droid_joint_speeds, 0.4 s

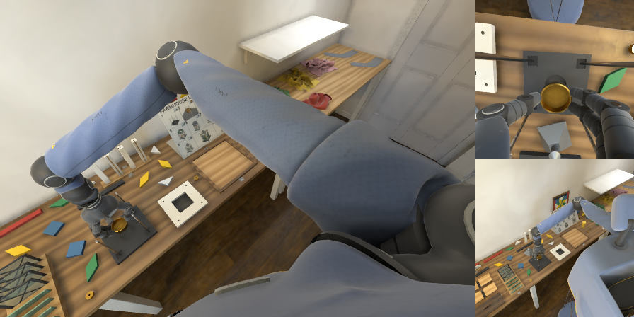R joints 89 -10 -116 88 -64 0 76, 603 282 107, 0 0 -100, -38 92 0, 50, tips 0 -36 176, 15 36 178, -15 36 178. Torso joints 876. Base. Camera 128 -32 887, 58 -26 -77, -40 -91 0

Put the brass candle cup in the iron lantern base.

[-0.06, -0.02, -0.04, -0.06, 0.01, -0.01, -0.05, 0.77, 0.000, 0.000, 0.000, 0.000, 0.000, 0.000, 0.000, 0.000, 0.000, 0.000, 0.000, 0.000, 0.000]
